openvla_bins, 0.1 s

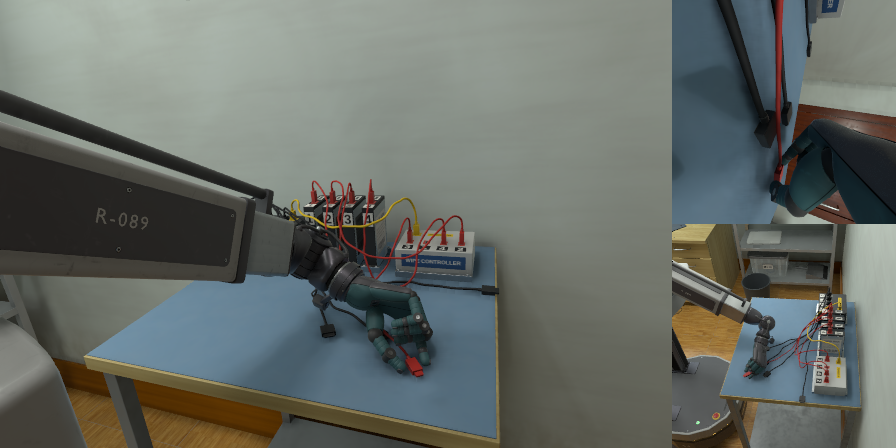R 109 196 576, 26 79 -55, 96 -17 21, 8, tips 13 28 122, 15 67 123, 6 37 87, -9 31 79, -19 32 71. Base. Camera 386, -9 -95 -31

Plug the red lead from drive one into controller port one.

128 128 128 128 128 128 2 128 133 127 128 124 127 128 127 126 128 128 126 129 128 126 128 128 128
